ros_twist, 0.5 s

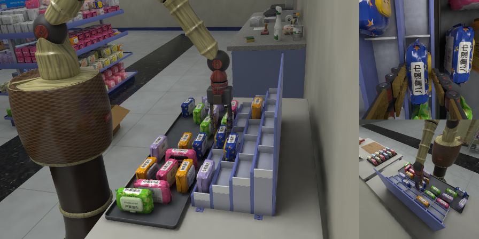R 686 -27 106, 0 0 -100, -99 13 0, 44. Base. Camera 780 -1194 678, -20 89 -40, 98 17 -10

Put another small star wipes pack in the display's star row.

twist: {linear: {x: 0.001, y: 0.000, z: 0.003}, angular: {x: 0.00, y: 0.00, z: 0.00}}
gripper: {position: 0.059}
cmd_vel: {linear: {x: 0.000, y: 0.000}, angular: {z: 0.000}}
